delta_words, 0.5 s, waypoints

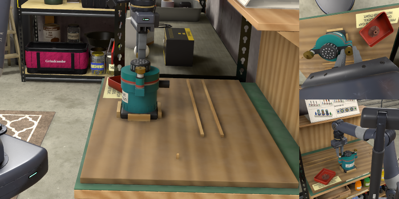R -13 355 1315, -1 100 -1, -18 0 98, 24. Camera 525, 1 35 94, 100 -3 0

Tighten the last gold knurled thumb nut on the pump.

R down 1 tipnear 1 cw 63 tipright 1 close 10
